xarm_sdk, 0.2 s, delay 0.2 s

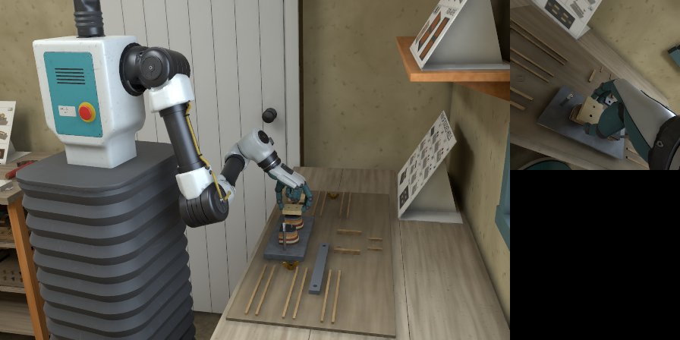R 293 -405 896, 0 0 -100, 14 -99 0, 51, tips 15 14 124, 24 80 125, 6 80 125, -10 43 56, -22 42 51. Base. Camera -1020 -837 1486, 87 37 -32, 37 -93 -4
arm.set_servo_cartesian([293.2, -405.1, 896.1, -179.9, -0.2, 8.2])
arm.set_gripper_position(452)
arm.move_thumb(14.6, 13.6, 124.3)
arm.move_index(24.1, 79.6, 125.2)
arm.move_middle(5.9, 79.8, 125.1)
arm.move_ring(-10.2, 42.6, 56.2)
arm.move_little(-21.8, 41.7, 50.9)
base.move(0.0, 0.0, 0.0)

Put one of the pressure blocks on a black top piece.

arm.set_servo_cartesian([292.7, -405.2, 889.3, -180.0, -0.3, 8.2])
arm.set_gripper_position(321)
arm.move_thumb(16.6, 28.6, 122.3)
arm.move_index(23.2, 71.9, 124.5)
arm.move_middle(5.6, 72.2, 123.4)
arm.move_ring(-10.6, 42.1, 56.0)
arm.move_little(-21.3, 41.7, 50.8)
base.move(0.0, -0.1, 0.0)
